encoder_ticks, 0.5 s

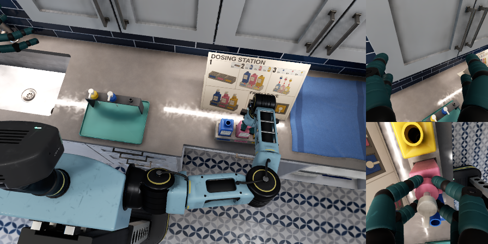R joints 48 84 -65 85 -92 73 11, 409 -535 154, 0 0 -100, -98 19 1, 11, tips 20 -13 129, 19 14 129, -19 8 128, -19 -8 128. L joints 39 57 11 137 -103 76 -68, 452 214 602, 84 -49 -24, -50 -86 0, 112, tips 19 66 131, 19 -66 131, -19 -66 131, -19 66 131. Torso joints 918. Base. Camera 29 -307 1201, 32 4 -95, 13 -99 0
2593,3006,1312,3012,998,2881,2168,11,20,-13,129,19,14,129,-19,8,128,-19,-8,128,2494,2691,2176,3604,871,2918,1275,112,19,66,131,19,-66,131,-19,-66,131,-19,66,131,918,0,0,2048

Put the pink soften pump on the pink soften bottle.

2577,3013,1329,3018,1003,2881,1397,0,19,-3,125,19,-3,122,-19,-7,120,-19,6,120,2492,2691,2178,3605,871,2919,1274,112,19,66,131,19,-66,131,-19,-66,131,-19,66,131,918,0,0,2048
